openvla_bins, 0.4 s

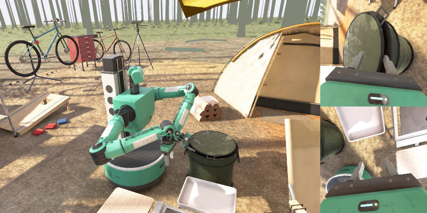R 54 307 1165, 7 92 39, -43 38 -82, 60. L 275 305 1550, 81 51 28, -53 85 -1, 61. Camera 1341, -3 -91 -40

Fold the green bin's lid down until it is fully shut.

128 128 128 128 128 128 140 113 126 126 129 130 129 140
